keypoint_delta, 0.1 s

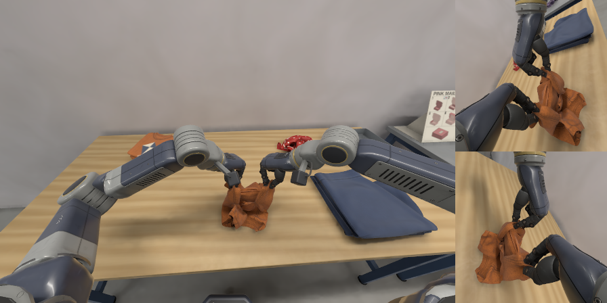R 134 403 315, 0 100 0, -74 0 67, 0, tips 16 35 125, 24 50 126, 6 50 125, -10 43 56, -22 42 51. L 19 404 314, 0 100 0, -74 0 -67, 0, tips 14 -38 126, 25 -49 125, 6 -50 125, -10 -43 56, -22 -42 51. Base. Head 0 40. Camera 1386, 0 65 76, 100 0 0

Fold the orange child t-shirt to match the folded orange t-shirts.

R500498519503500497496500503t505544476i492478488m497480487r500500500l500500500 L500498519501500500501500500t507455474i492521489m498518488r500500500l500500500 B500500500
